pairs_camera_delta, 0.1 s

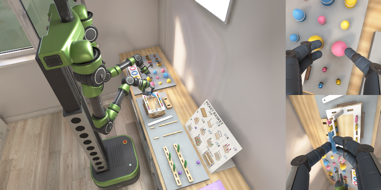R 57 -19 1454, 44 47 76, -87 42 24, 1, tips 0 -10 145, 12 8 146, -12 8 147. L 69 -184 1807, 44 38 81, 41 72 -56, 43, tips 0 31 145, 12 -30 146, -12 -29 146. Base. Camera 2070, -7 -70 -71

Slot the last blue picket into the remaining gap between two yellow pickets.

R: position x=-24 y=+0 z=+66 rotation rx=-12.1 ry=-14.4 rz=+11.7 grip=-1 thumb thumb_x=+0 thumb_y=+10 thumb_z=-4 index index_x=+0 index_y=-8 index_z=-3 middle middle_x=+0 middle_y=-8 middle_z=-3 | L: position x=+0 y=+0 z=+1 grip=+1 thumb thumb_x=+0 thumb_y=+0 thumb_z=+0 index index_x=+0 index_y=+0 index_z=+0 middle middle_x=+0 middle_y=+0 middle_z=+0 | base forward=+0 left=+0 turn_left=+0.0
